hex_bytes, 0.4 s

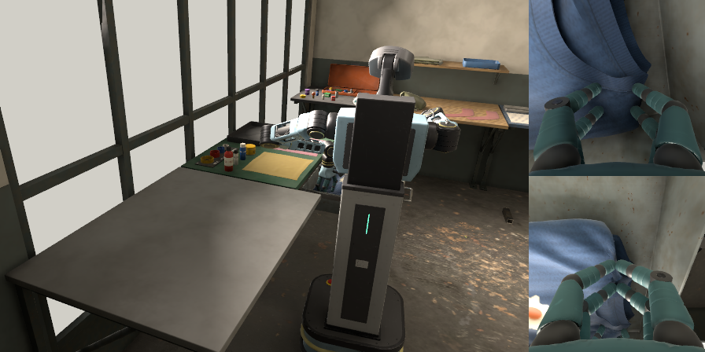R 494 852 1730, 0 100 0, -38 0 -92, 0, tips 19 -8 129, 19 6 128, -19 6 128, -19 -8 129. L 330 871 1816, 2 100 2, -67 3 -74, 40, tips 19 28 131, 19 -28 131, -19 -27 131, -19 28 131. Base. Camera 1512, 1 40 91, 100 -3 0

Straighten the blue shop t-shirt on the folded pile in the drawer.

800800800800800800FFF80080080080080080080080080080080080080180081E800800800A738007F38008008117FF8007FB8058007F2800800800800
